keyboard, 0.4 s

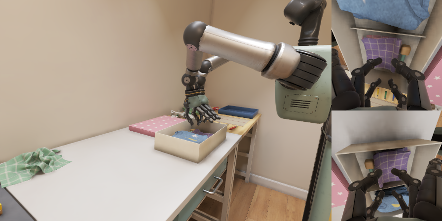R 222 253 1048, 11 98 -19, 83 -20 -52, 20, tips 0 -19 145, 23 97 134, 0 18 147, -23 103 129. L 173 252 975, 22 98 -3, -81 20 55, 20, tips 0 20 145, 23 -102 129, 0 -18 147, -23 -103 129. Base. Camera 352, 1 19 98, 100 -5 0

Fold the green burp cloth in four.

R> d9 r31 s2 i1 j1 L> d5 r31 s8 i1 j1
